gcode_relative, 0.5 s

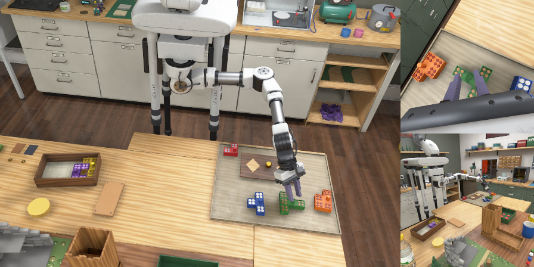R 672 509 71, 40 35 -85, 63 -77 -2, 30. Base. Camera 1516 209 1137, -73 -6 -68, -12 99 3

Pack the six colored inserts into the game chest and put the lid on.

G91 G1 X-0.5 Y-1.0 Z-20.1
